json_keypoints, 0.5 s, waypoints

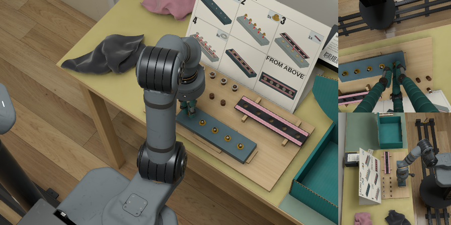R 450 112 913, 1 0 -100, -50 87 0, 11. Camera -179 -441 2362, 35 36 -86, 60 -79 -8
{"arm": {"points": [449.5, 112.3, 1032.8, 458.0, 98.9, 912.8, 442.6, 125.5, 912.7]}}

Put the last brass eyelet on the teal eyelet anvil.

{"arm": {"points": [449.7, 112.8, 1025.4, 456.3, 102.5, 905.5, 444.7, 122.5, 905.4]}}
